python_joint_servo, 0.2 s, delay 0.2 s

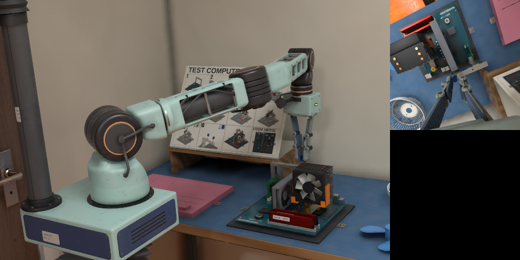R joints 33 83 82 44 102 -90 -162, 695 -136 138, -2 1 -100, 15 99 1, 15. Torso joints 394. Base. Camera -940 -894 726, 79 55 -27, 55 -83 -8
arm.servo_j([0.577, 1.442, 1.425, 0.763, 1.776, -1.578, -2.819])
arm.gripper.move(0.015)
torso.move(0.394)
base.move(0.000, 0.000, 0.000)

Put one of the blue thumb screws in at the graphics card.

arm.servo_j([0.569, 1.442, 1.420, 0.742, 1.768, -1.572, -2.844])
arm.gripper.move(0.009)
